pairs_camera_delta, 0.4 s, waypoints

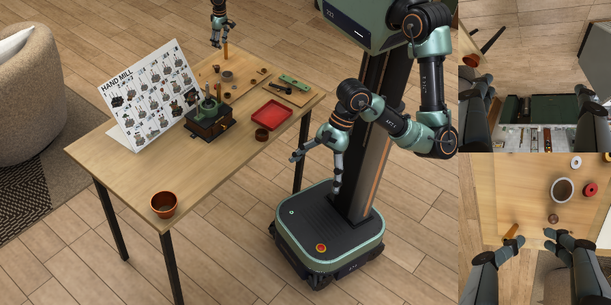R -38 -503 2180, 2 69 72, -54 62 -57, 30, tips 0 -24 145, 12 23 147, -12 23 147. L 232 54 1277, -32 83 45, 64 55 -54, 126, tips 0 75 145, 12 -74 147, -12 -74 147. Base. Camera 1382, -2 -69 -73

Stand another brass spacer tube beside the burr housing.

R: position x=+25 y=-45 z=+45 rotation rx=+0.7 ry=+9.0 rz=+9.3 grip=+1 thumb thumb_x=+0 thumb_y=+0 thumb_z=+0 index index_x=+0 index_y=+0 index_z=+0 middle middle_x=+0 middle_y=+0 middle_z=+0 | L: position x=+0 y=+0 z=+0 | base forward=+0 left=+0 turn_left=+0.0
